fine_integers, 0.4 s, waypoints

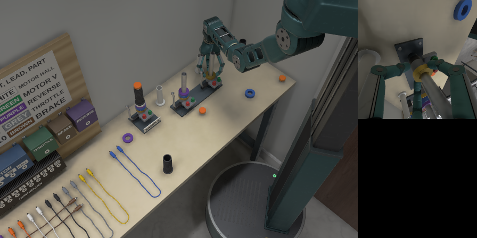R 358 -308 81, -15 45 -88, -30 83 47, 45, tips 0 -26 150, 29 17 151, -29 17 151. Base. Camera 210 829 1338, 15 -55 -82, -97 -24 -1
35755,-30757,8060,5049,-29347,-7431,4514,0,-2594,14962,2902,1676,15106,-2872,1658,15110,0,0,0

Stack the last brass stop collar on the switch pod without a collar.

35768,-30782,7899,5050,-29359,-7390,5498,0,-3928,15265,3302,1976,15208,-3380,1963,15211,-14,0,-3
